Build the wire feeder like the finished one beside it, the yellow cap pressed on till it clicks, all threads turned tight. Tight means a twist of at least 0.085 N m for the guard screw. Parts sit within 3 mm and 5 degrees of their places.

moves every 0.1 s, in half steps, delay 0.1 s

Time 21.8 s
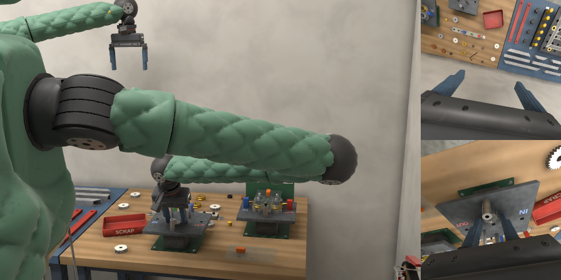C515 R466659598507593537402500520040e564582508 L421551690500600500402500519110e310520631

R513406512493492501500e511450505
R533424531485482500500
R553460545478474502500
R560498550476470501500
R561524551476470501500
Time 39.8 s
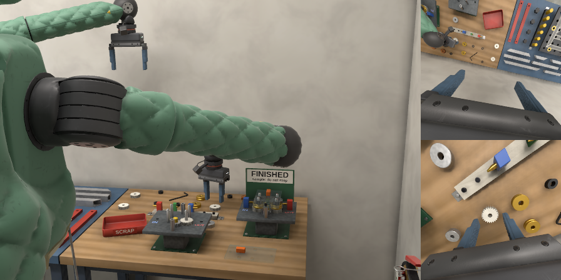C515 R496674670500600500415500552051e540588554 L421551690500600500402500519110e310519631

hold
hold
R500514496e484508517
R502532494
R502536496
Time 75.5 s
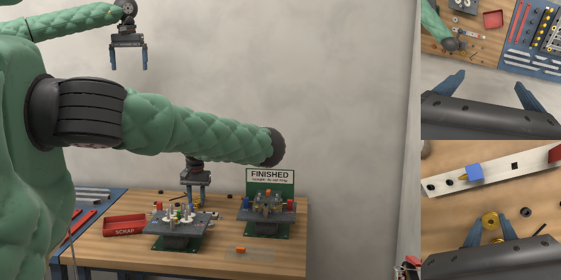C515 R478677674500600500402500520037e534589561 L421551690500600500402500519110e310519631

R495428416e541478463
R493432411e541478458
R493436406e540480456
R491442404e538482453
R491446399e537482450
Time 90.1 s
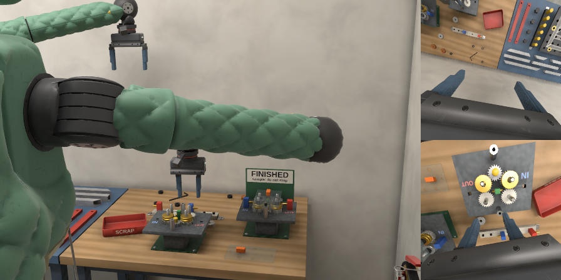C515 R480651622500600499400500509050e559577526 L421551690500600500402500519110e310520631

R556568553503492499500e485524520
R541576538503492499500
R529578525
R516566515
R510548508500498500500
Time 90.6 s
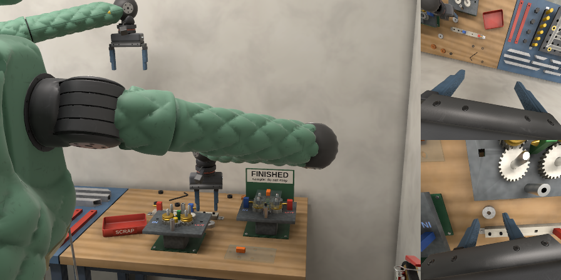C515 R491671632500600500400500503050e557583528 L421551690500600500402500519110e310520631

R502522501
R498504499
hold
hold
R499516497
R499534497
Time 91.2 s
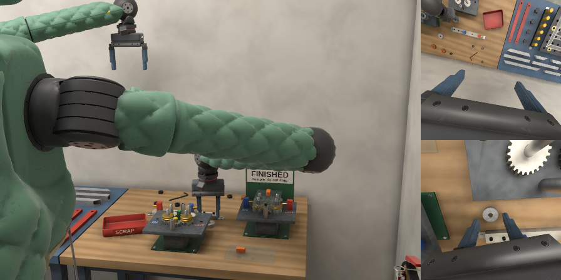C515 R491674633500600500400500502050e556585529 L420551690500600500402500519110e310520631

R499538497
R498528499
R498514499
hold
hold
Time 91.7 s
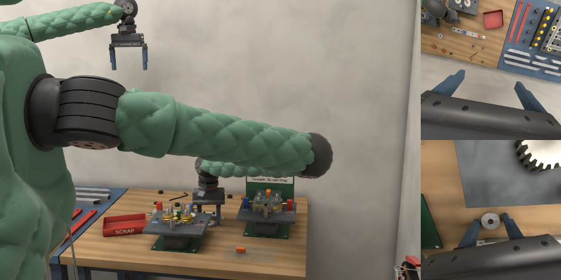C515 R492682633500600500400500502050e555588529 L421551690500600500402500519110e310520631

hold
hold
hold
R499496497
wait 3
R498496499501500498460
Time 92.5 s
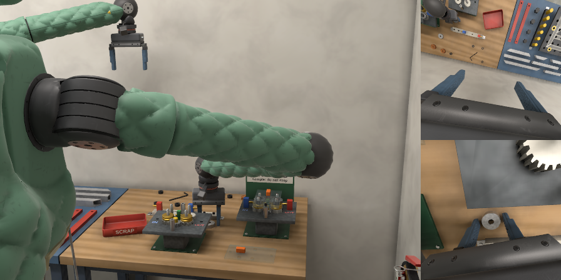C515 R492682633500600500400500502050e555588529 L421551690500600500402500519110e310520631

R498496499501500498460
R498496499500500500460
R499496497500500500490
R497486497500500500490
R497468497500500500490e497488512
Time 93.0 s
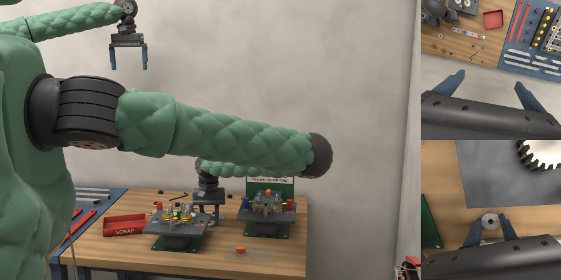C515 R492681632500600500400500502037e555588529 L421551690500600500402500519110e310520631

R494442493500502500500
R490416487
R482406475500504500500
R477404467500508500500
R470414458500510500500
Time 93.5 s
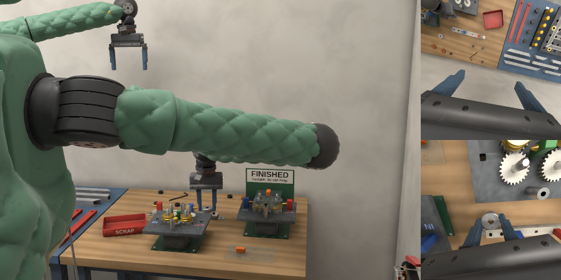C515 R489662628500600500400500506037e559580525 L420551690500600500402500519110e310520631

R463420446500512500500e510476491
R458438440498512499500e509478493
R455458436498514499500
R458480440500514500500
R468500452499510502500
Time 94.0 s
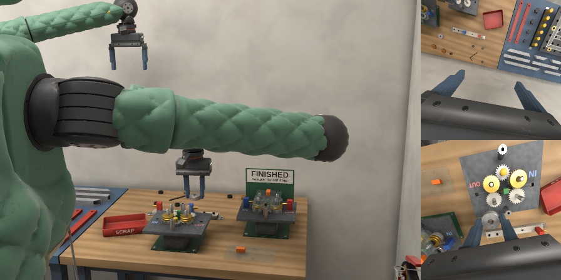C515 R479649614501600500402500517037e562575520 L420551690500600500402500519110e310520631

R480506470499506502500
R490504487
hold
R496496498
hold
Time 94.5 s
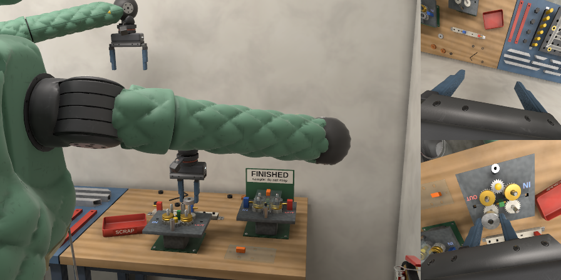C515 R476650610500600500402500520037e562576519 L421551690500600500402500519110e310520631

hold
R498502499
R498510499
R498516499
R496516498
R496522498
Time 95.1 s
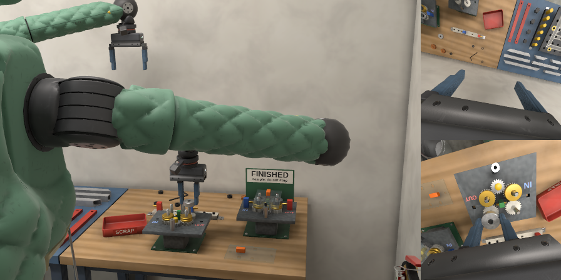C515 R476653610500600500402500520037e562577519 L421551690500600500402500519110e310520631

R499526497
R499528497
R499524497
R498516499
R498508499
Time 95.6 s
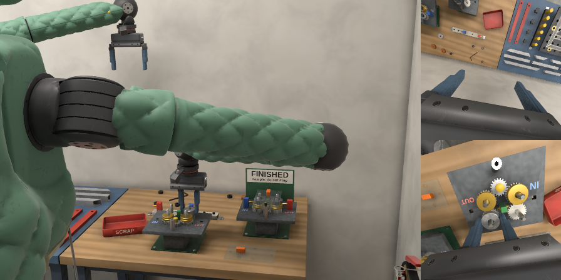C515 R476660610500600500402500520037e561580519 L420551690500600500402500519110e310520631

hold
hold
R498496499
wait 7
R498496499500500500513
hold
hold
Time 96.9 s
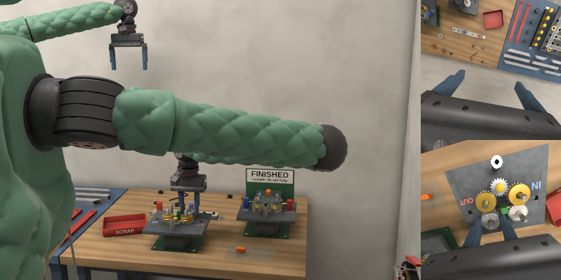C515 R476661610500600500402500520037e561581520 L421551690500600500402500519110e310520631

hold
R497492497
R497474497501500498500
R498458506
R503452540498502499500
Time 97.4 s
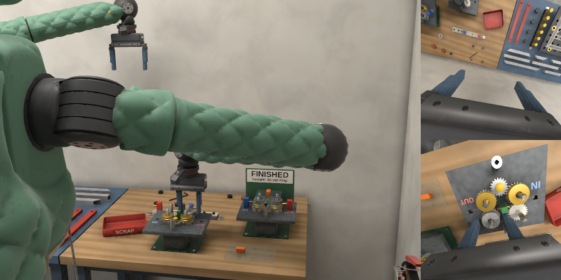C515 R476658610500600500402500520050e561579520 L421551690500600500402500519110e310520631

R508460577496504500500
R516474599493506501500
R524486605493508501500e466502575
R537492601493508501500
R548496595496508500500
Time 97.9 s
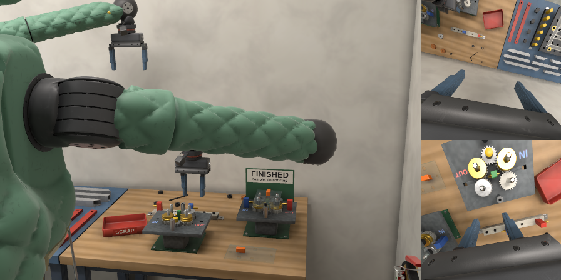C515 R481651632499600495403500525050e555579535 L421551691500600500402500519110e310520631

R559502584496508500500
R566508576495506502500
R578516568493506501500
R584522560494508500500e471506544
R592526550496508500500
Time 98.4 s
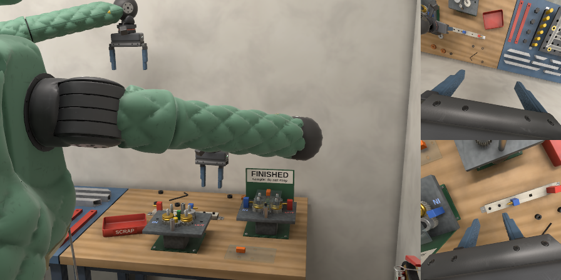C515 R499654653496599489405500531050e549580544 L421551690500600500402500519110e310520631

R594528540496506500500
R589532525496506500500
R583532519496506500500
R565528511
R541520506500502500500
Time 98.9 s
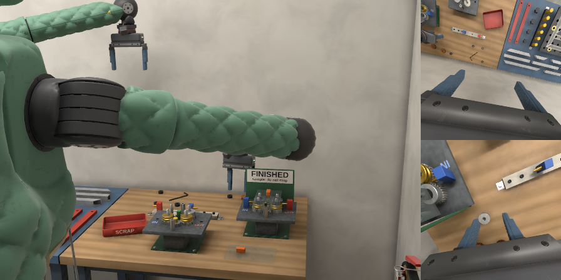C515 R522663662494599484407500536050e547582547 L421551690500600500402500519110e310520631

R521510502
hold
hold
hold
R500524496e478514528
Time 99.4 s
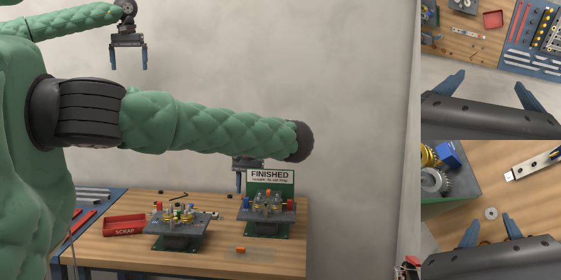C515 R526665662494599484407500537050e547583547 L420551690500600500402500519110e309520631

R500552496
R498562495
R499554497
R499542497
R497528497
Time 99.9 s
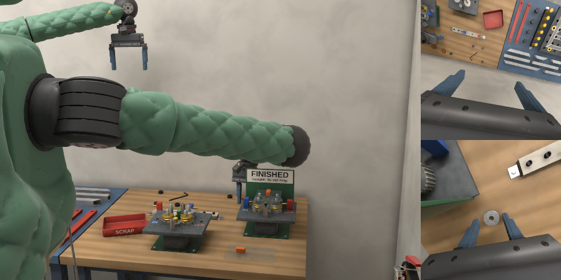C515 R527678662494598484407500537050e544588548 L421551690500600500402500519110e310520631

R496512498
hold
R499496497
hold
R499498497498500499460
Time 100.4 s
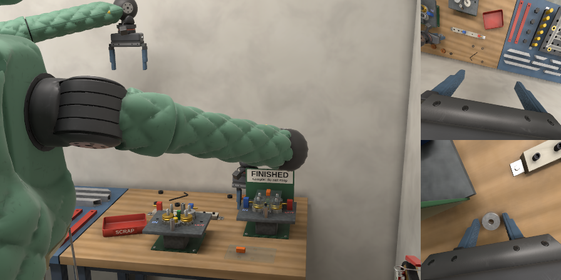C515 R526681662494599484407500537050e543589549 L420551690500600500402500519110e310520631

R498496499498500499460
R496496498500500500460
R497496497502500501460
R497496497500500500490
R499496497500500500490
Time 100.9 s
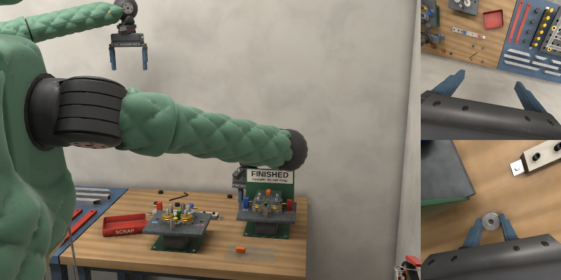C515 R526681662494598484407500537037e543589549 L421551690500600500402500519110e310520631

R498492499500500500490
R499474497
R496448498
R496416498e502470512
R489396495e506460513
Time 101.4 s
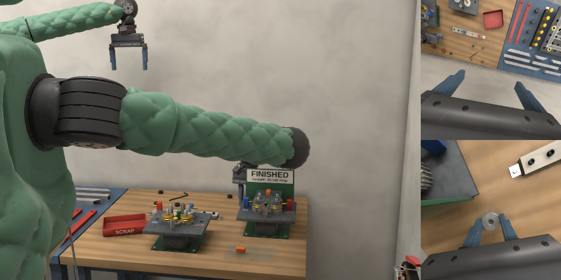C515 R526673662494598484407500537037e545586547 L421551690500600500402500519110e309520631

R462394487500498500500
R433414473500496500500
R411432464500494500500
R405450457498494499500
R397462450498494499500
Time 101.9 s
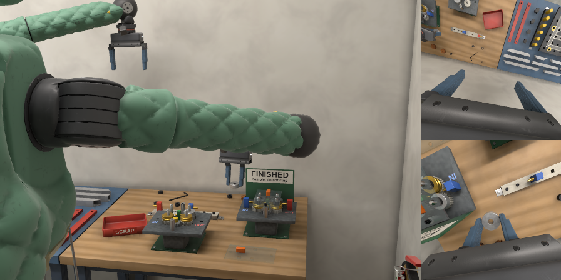C515 R510653655495599484406500533037e550578544 L420551690500600500402500519110e309520631

R398468444500492500500e495502507
R399474435499492502500e500500500
R401478430499492502500
R407486426499494502500
R410490423500494500500
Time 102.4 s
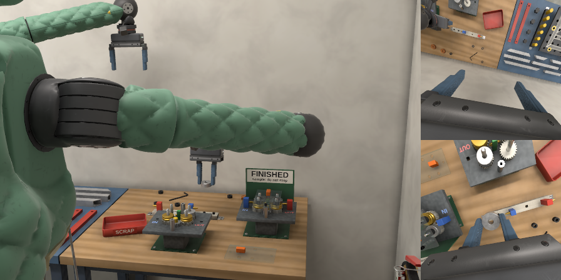C515 R485647640496599484404500527037e552578540 L420551690500600500402500519110e310520631

R413496415498494499500
R417500412498492499500e499510497
R429504415499494502500
R438508419499494502500
R453510436
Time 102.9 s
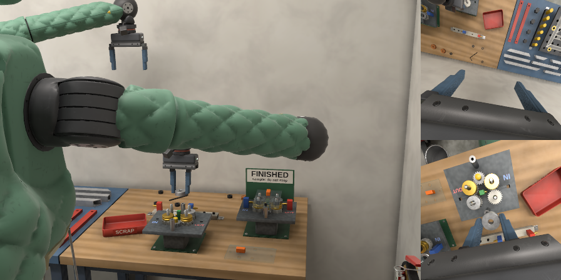C515 R466648619497599484402500521037e554580536 L420551690500600500402500519110e310520631

R465508453500496500500
R482502475
hold
hold
hold
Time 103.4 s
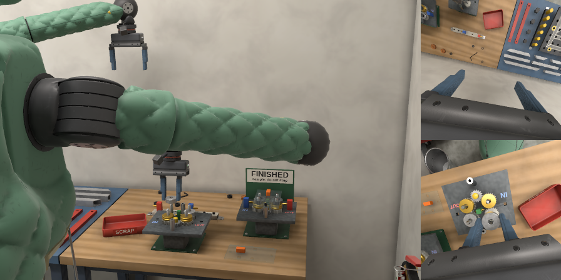C515 R461649613497599483402500520037e554581535 L421551690500600500402500519110e310520631

R496504498
R496510498
R497516497
R498518499
R498522499
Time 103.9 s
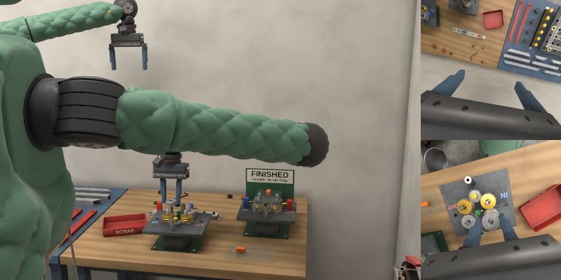C515 R461653613497599484402500520037e553583535 L421551690500600500402500519110e310520631

R499528497
R499526497
R498522499
R498516499e491508511
R499508497e491506511
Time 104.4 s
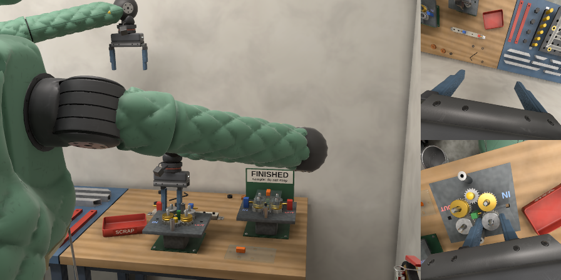C515 R461660613497599483402500520037e553586535 L421551690500600500402500519110e310520631

R499500497500500500500e494502510
hold
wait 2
R496500498500500500510
hold
hold
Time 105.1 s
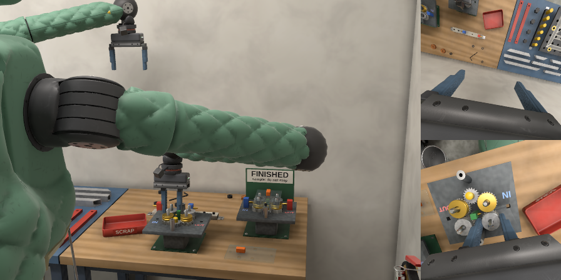C515 R461660613497598483402500520037e553585535 L421551690500600500402500519110e310520631

hold
R499484497
R499464497
R498452521
R494456558504500500500
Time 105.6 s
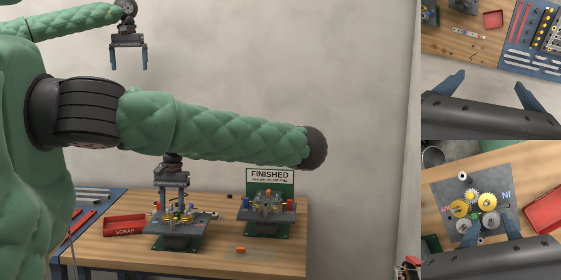C515 R461657613497598483402500520047e553584536 L421551690500600500402500519110e310520631

R492474589507500499500
R494496605508500497500e454508570
R494514612508500497500e448510574
R494522610510500497500e449512568
R495528608510500497500
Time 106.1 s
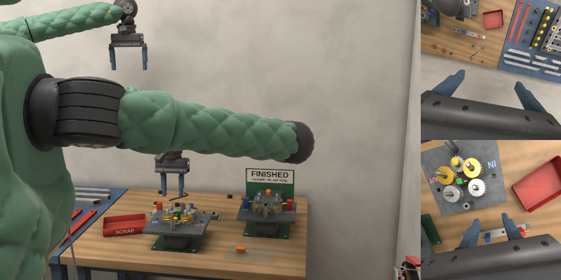C515 R461655637498599488402500520047e543584551 L420551691500600500402500519110e310520631

R496534606510500497500
R493540603509500499500
R494544601509500499500e433524564
R494548595510500497500
R494546588510500497500
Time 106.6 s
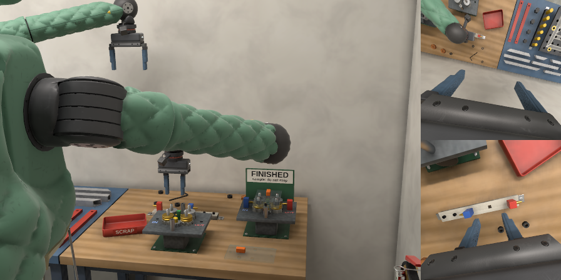C515 R460665665499600495402500520047e530589565 L421551690500600500402500519110e310520631

R495544571507500499500
R497534555507500499500
R498520532
hold
hold
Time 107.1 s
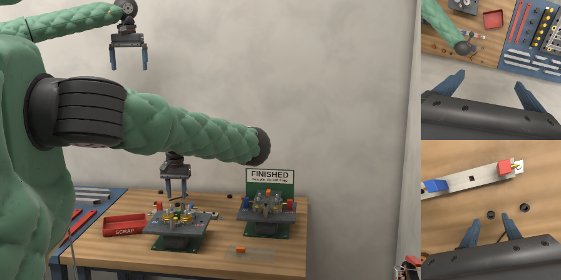C515 R460675680500600499402500520047e521593571 L421551690500600500402500519110e310519631

hold
R498498499
R498508499500500500486
R498526499
R498536499e473518513
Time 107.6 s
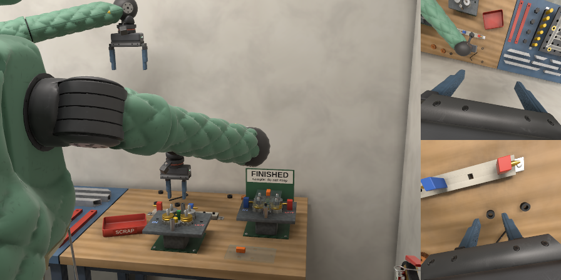C515 R460676680500600500402500520044e521594572 L420551690500600500402500519110e310520631

R499532497
R501518498
hold
hold
hold
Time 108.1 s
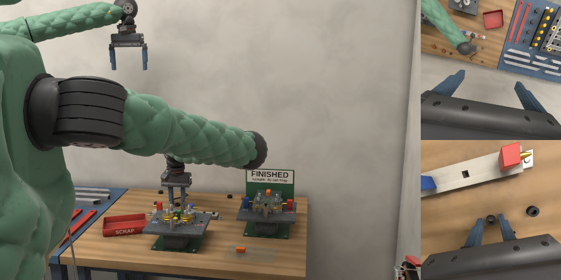C515 R460683680500600500402500520033e520596572 L421551690500600500402500519110e310519631

hold
R496496498500500500467
hold
hold
hold
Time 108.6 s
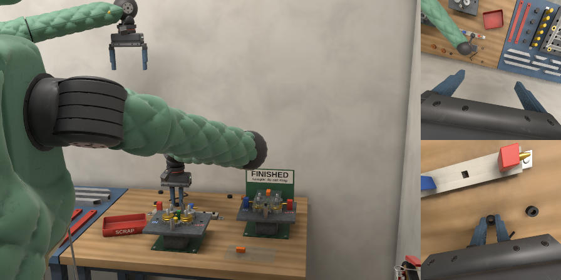C515 R460682680500600500402500520019e520596572 L421551690500600500402500519110e310520631

R500494496
R501478487
R503460476
R507442451
R511436425
